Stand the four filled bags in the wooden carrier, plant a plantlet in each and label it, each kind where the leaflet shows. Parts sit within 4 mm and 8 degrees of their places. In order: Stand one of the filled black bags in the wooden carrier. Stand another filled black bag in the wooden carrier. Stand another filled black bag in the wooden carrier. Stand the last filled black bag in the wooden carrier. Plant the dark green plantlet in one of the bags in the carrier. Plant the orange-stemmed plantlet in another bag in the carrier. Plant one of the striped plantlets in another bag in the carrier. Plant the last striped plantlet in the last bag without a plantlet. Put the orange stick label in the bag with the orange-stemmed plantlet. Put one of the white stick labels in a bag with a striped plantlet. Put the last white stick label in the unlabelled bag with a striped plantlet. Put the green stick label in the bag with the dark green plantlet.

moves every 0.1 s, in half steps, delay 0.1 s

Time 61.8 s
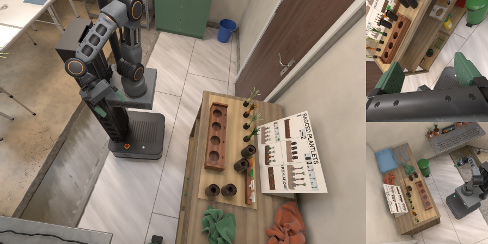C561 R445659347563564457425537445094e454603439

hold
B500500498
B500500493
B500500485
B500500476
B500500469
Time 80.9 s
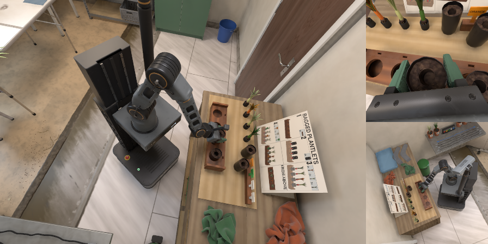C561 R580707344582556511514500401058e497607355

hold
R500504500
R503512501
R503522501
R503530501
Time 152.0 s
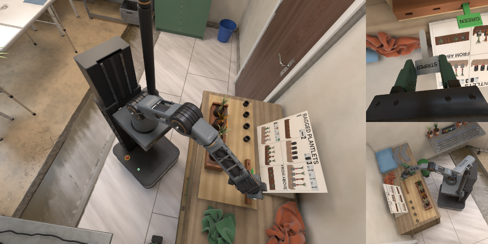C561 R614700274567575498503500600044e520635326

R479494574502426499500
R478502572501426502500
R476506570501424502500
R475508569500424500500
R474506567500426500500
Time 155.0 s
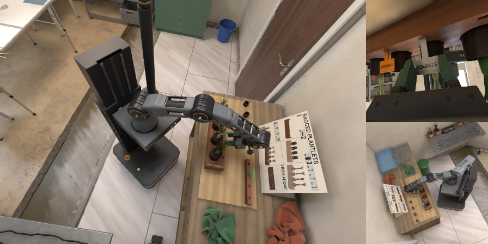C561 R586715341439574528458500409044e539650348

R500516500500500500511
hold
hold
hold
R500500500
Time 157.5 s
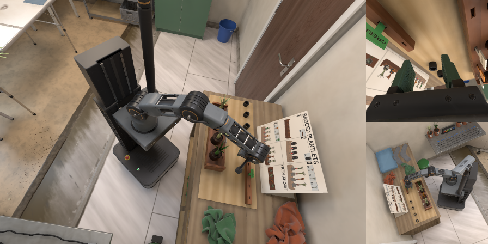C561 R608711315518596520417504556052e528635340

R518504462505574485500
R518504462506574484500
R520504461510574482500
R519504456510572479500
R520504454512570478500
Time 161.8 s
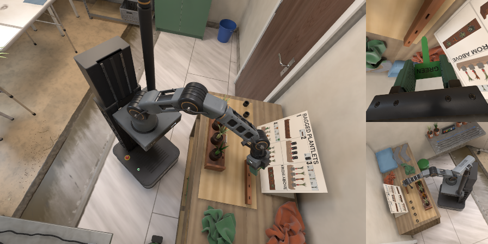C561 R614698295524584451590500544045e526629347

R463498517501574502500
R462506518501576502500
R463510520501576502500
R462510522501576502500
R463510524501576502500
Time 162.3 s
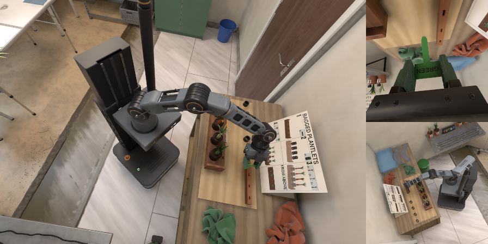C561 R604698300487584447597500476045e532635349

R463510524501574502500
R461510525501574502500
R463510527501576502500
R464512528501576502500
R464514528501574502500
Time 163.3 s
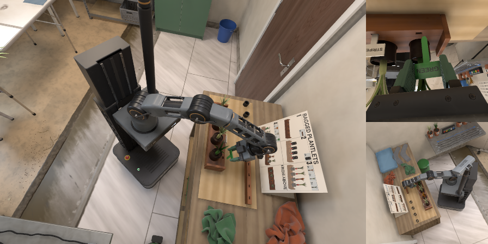C561 R586706315446584499501500400045e536644344

R487512513500526500500
hold
hold
hold
R499516498
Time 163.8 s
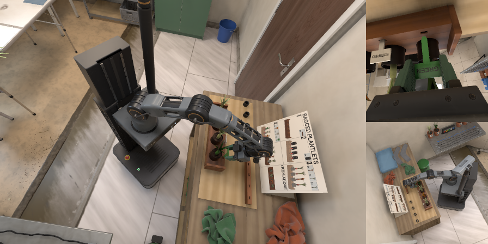C561 R583708317446584509484500401045e534643342

R499530498
R499536498
R500534500
R500532500
R500528500500500500514
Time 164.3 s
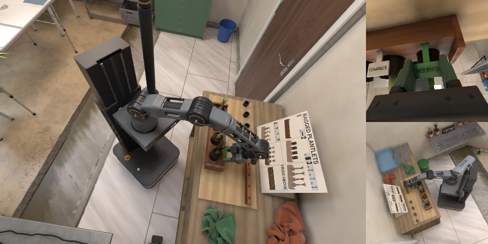C561 R583716317446584508485500401045e535645342

R500516500500500500510
R500506500
hold
hold
hold
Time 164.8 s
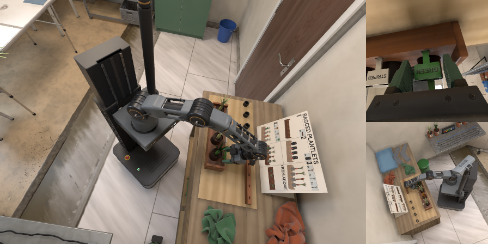C561 R583719317446584509485500401055e536647341

hold
hold
R511482498
R523462495499500498525
R532444494498500494500
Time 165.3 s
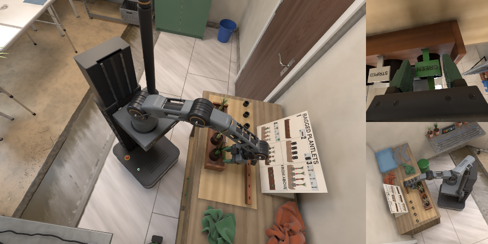C561 R585716317446584508485500401055e536648341

R535430492500500488500
R537414488499500479500
R535408484495500474500
R529412486496500476500
R524424489497500481500
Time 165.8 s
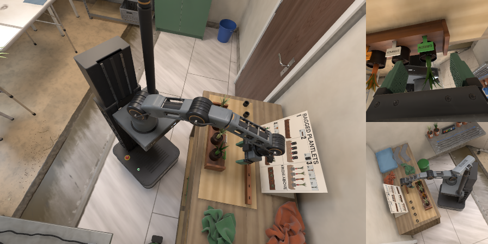C561 R595693313462593506485500401080e535644341

R516442492498500487500
R509460496499500491500
R503480498
hold
R500500500
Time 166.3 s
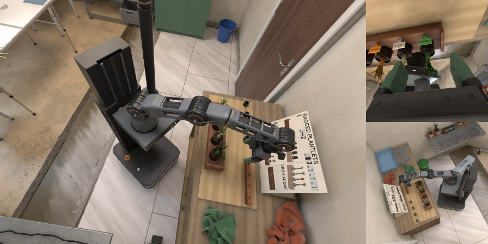C561 R597684312469595505485500401080e534644341

hold
hold
hold
hold
hold
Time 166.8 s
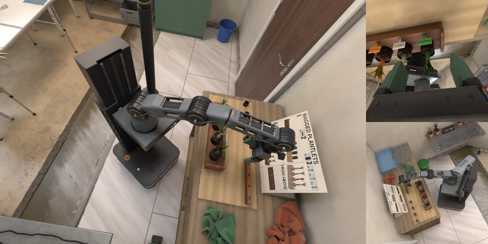C561 R597684312469595505485500401080e534644341

hold
hold
hold
hold
hold
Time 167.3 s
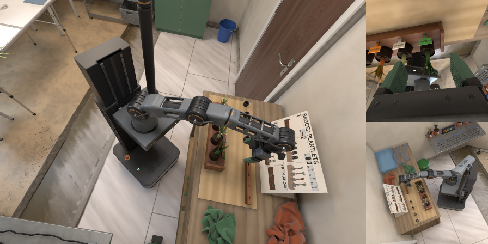C561 R597684312469595505485500401080e534644341

done
